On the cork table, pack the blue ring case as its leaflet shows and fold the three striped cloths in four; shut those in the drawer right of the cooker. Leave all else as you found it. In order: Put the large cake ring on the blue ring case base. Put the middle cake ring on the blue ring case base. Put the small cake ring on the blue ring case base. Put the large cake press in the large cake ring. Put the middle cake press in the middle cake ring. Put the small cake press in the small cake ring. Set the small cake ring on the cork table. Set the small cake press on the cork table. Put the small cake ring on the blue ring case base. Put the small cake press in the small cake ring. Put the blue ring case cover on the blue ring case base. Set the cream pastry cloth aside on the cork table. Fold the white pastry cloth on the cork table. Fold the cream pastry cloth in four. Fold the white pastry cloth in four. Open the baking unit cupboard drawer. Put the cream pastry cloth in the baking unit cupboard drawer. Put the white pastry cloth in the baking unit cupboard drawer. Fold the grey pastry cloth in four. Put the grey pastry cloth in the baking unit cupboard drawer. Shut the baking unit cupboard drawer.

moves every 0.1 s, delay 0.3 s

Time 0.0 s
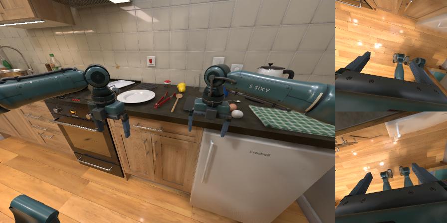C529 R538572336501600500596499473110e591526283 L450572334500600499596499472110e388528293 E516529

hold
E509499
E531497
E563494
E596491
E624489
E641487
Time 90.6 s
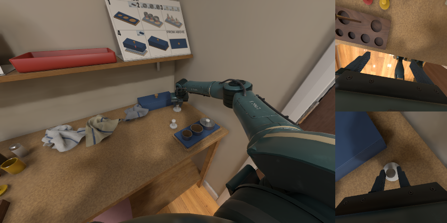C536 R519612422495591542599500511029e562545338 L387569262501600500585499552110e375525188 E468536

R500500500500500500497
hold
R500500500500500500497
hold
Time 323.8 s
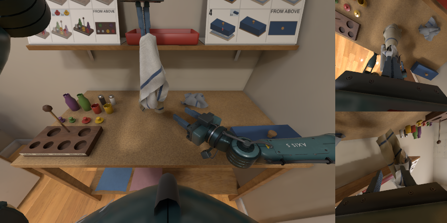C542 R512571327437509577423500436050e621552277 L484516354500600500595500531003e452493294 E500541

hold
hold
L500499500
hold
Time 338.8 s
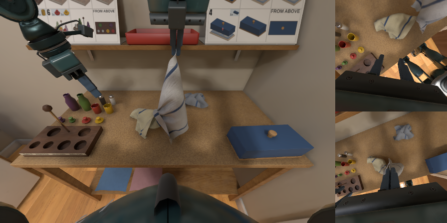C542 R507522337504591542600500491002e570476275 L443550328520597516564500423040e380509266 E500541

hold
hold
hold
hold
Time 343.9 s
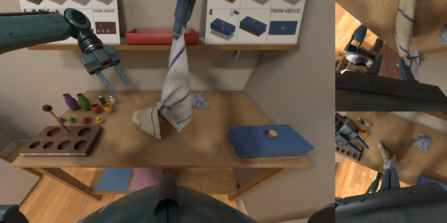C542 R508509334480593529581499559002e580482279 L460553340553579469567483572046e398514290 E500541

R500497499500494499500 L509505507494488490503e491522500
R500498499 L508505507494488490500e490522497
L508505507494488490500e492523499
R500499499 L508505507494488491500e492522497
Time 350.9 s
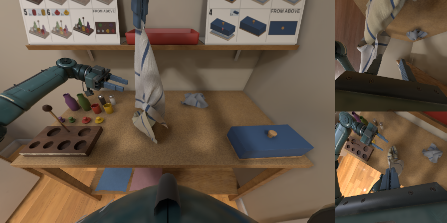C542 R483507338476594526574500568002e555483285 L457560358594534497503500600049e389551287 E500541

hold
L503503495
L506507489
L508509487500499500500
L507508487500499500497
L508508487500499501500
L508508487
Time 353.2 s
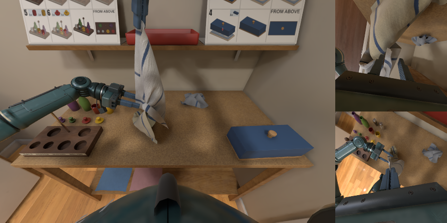C542 R483507338476594526574500568002e555483285 L473573344594534500500500600040e384557279 E500541

hold
L500500500500500500460
hold
hold
hold
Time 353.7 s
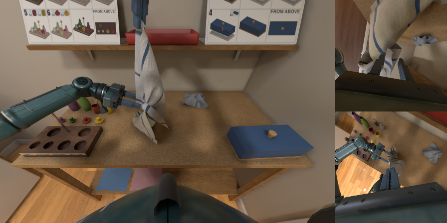C542 R483507338476594526574500568002e555483285 L474573344594534500500500600040e384557280 E500541

hold
hold
hold
hold
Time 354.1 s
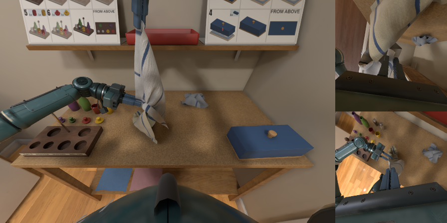C542 R483507338476594526574500568002e555483285 L474573344594534500500500600004e384557280 E500541

hold
hold
hold
hold
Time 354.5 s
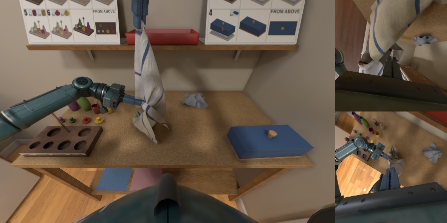C542 R483507338476594526574500568002e555483285 L474573344594534500500500600002e384557280 E500541

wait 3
R503503497500501500500 L498497502501503505500
R506507493501501500500 L496494503502505510500
R508508492501501501500 L496492504502506512500
R507507492501501501500 L496493504502506512500
R507508492501502501500 L496493505502507512500
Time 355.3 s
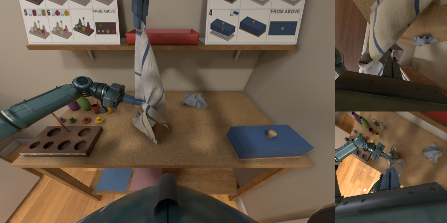C542 R483508338477594526574500567002e556483285 L474572345593536498502500600002e385556281 E500541

R507508492501502501500 L495493505502507511500
R508507492501501501500 L495492504502507511500
R507507492501501501500 L495493504502506512500
R507508492501502501500 L495492504502506512500
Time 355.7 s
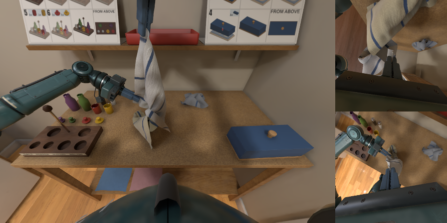C542 R487512334476593529576500565002e565482284 L472569347584554491513497599002e389548288 E500541

R507508492501502501500 L496492505502506512500
R507508492501501501500 L496492505502507512500
R507508492501501501500 L495493505502507512500
R507508492501501501500 L495492505502507511500
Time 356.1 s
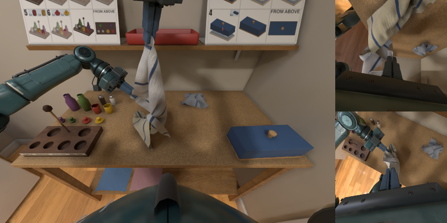C542 R490515331475592531578500563002e571481282 L470565349572568485523497597002e395542293 E500541

R507508492501501501500 L496491505502507511500
R507508493501502501500 L498491507505507512500
R507509493501502501500 L500490508508509512500e517479508
R506509493501502501500e509498493 L501490509510510512500
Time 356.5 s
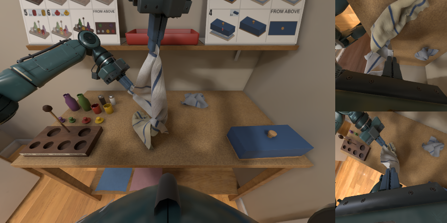C542 R492518328474591533578500562002e575481281 L468563351559578481531499595002e400537297 E500541

R506509493501502501500 L502489509510509511500
R506509493501502501500 L502489510510509511500
R506509494501502500500 L502489510510510512500
R506509494501502500500 L503488510510510512500
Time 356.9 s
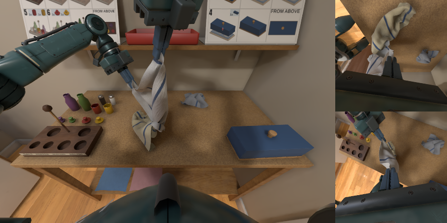C542 R495522324474590535581500559002e581481278 L467558355540590485545495589002e408527301 E500541

R506509493501502501500 L503488510510509512500
R506509494501502501500 L502488511510509511500
R506509494500502501500 L502488511510510511500
R506509493501502500500 L502488511510510512500
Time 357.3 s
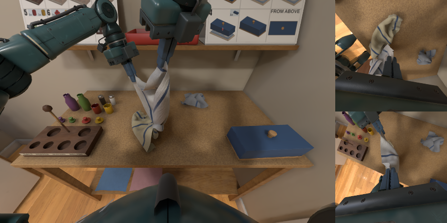C542 R498525322475589537582500557002e583481276 L468553358525597493557492582002e414522303 E500541

R506509493501502501500 L502488511510509512500
R506509494501502501500 L503487511510509511500
R506510494501502501500 L503487511510510511500
R506509494501502500500e505498492 L502487511510510512500
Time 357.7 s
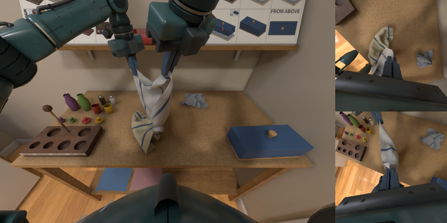C542 R500529319475588539584500555002e587481274 L469548363507600505569491572002e421516304 E500541

R506509493501502500500 L503487511510509512500
R506508494501502501500 L502488510510509511500
R505507495500502501500 L502489509509509511500
R504505496500502500500 L501492507506506507500
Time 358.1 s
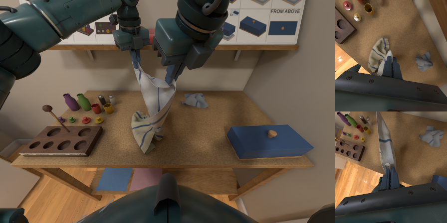C542 R503533317475587542585500552002e589481272 L470542368492598519580494560002e427511303 E500541

L500495505
hold
R501501498
hold
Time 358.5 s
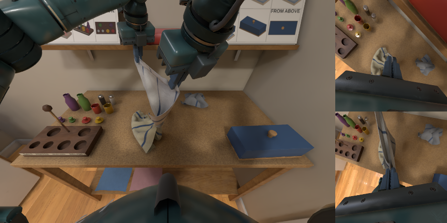C542 R505536315475586544587500549002e591481270 L471538371482593532587500549002e430508303 E500541

hold
hold
hold
hold
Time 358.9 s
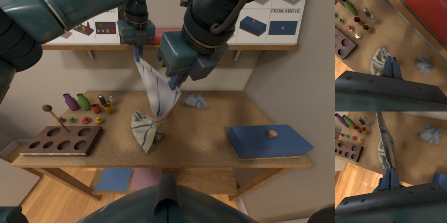C542 R505536315475586544587500549002e591481270 L472537371482593532587500549002e431508303 E500541

hold
hold
hold
hold
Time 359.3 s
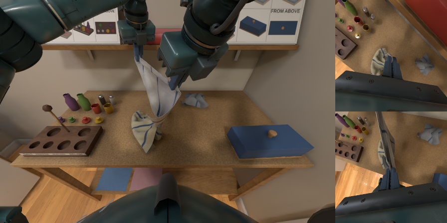C542 R505536315475586544587500549002e591481270 L472537371482593532587500549002e431508303 E500541

hold
hold
hold
hold
hold
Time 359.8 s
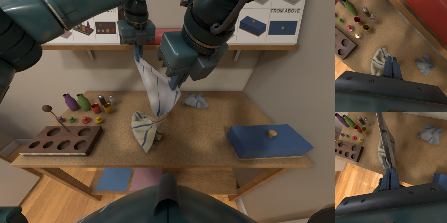C542 R505536315475586544587500549002e591481270 L472537371482593532587500549002e431508303 E500541

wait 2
L497501502
R500500499 L495501503 B499500498
R499500500499499499500 L493501503501498500500 B498500496
R498500500499498499500 L492500503 B497501494
R497500501 L491500503501498501500 B497501493
R495500502499498499500 L488500504501497500500 B496501491
R494501503499498499500 L486501504500497500500e494498498 B496501489
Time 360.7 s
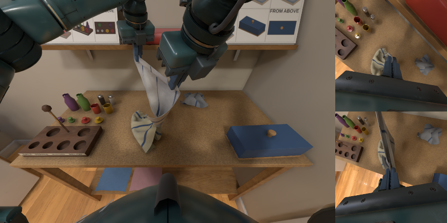C542 R505536315475586544587500550002e591481271 L471537372482593532587500550002e430508303 E500541

R494501504499498500500 L485501504500497500500 B495501488
R493500504499497500500 L484500505501496500500 B494501486
R492500505499497499500 L482501505501496500500 B493501485
R490500505499496499500 L481501504501496501500 B493501483
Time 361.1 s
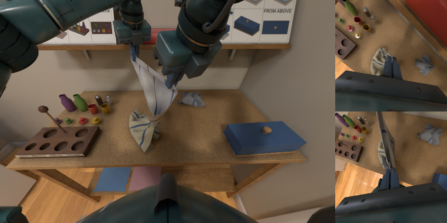C542 R502536317473586543585500552002e589481273 L466537373481593531585500552002e428508302 E500541

R489500506499496499500 L479501504501496501500 B492502482
R489500506499496499500 L478501504500495500500 B492502481
R488500506499496499500 L476501504500495500500 B491502480
R488500506500496500500 L476501504501495500500 B491502479
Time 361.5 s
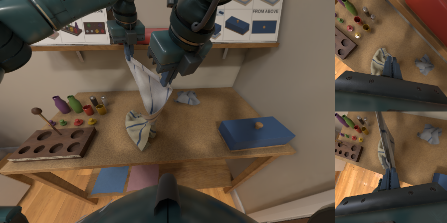C542 R499536320471586542583500556002e587482276 L461537374479593531583500556002e426508302 E500541

R487500507499496500500e489501507 L475501503501495500500 B491502478
R486500507499495499500 L474501503501495500500 B490502478
R486500507499495499500 L473501503500494501500 B490502477
R486500506500495499500 L473501502500494501500e490499495 B490502476
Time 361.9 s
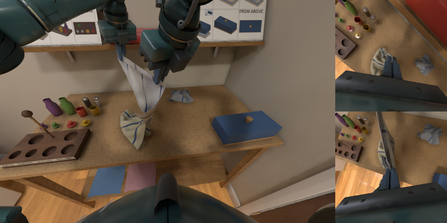C542 R493536323468586540579500561002e582483279 L451537375477593530579500561002e421509301 E500541

R485500507500495499500 L472501502501494500500 B490502475
R484500507499495499500 L471501501501495500500 B489503475
R484500506499495499500 L471501501500495501500 B489503475
R484500506499495499500 L472501500500494501500 B489502476
